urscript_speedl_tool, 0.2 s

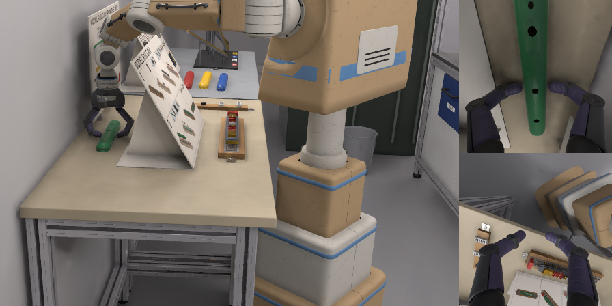R 176 439 1805, 0 100 0, 33 0 -94, 33, tips 0 -25 146, 0 25 146. L -320 550 1601, 0 100 0, -100 0 -3, 40, tips 0 29 130, 0 -28 130. Base. Camera 548, 1 34 94, 100 -4 0

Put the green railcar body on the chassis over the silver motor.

speedl(in_tool([0.000, 0.000, 0.000, 0.00, 0.00, 0.00]), a=5) # right
rq_move(188) # right
set_thumb([0.000, 0.000, 0.000]) # right
set_index([0.000, 0.000, 0.000]) # right
speedl(in_tool([0.000, 0.000, 0.000, 0.00, 0.00, 0.00]), a=5) # left
rq_move(188) # left
set_thumb([0.000, -0.009, 0.000]) # left
set_index([0.000, 0.013, -0.005]) # left
set_base([0.000, 0.000, 0.00])
